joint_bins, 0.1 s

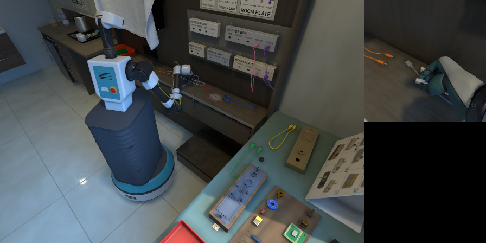R joints 19 23 114 30 -72 36, 559 -263 760, 19 45 -87, 96 -27 7, 7, tips 15 32 125, 25 54 126, 6 55 126, -10 40 66, -22 39 59. Torso joints 203. Base. Camera -867 -733 1643, 69 25 -68, 28 -96 -7

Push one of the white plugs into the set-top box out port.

128 128 128 128 128 128 0 129 135 126 127 125 127 128 125 126 128 129 127 129 128 127 128 128 128 128
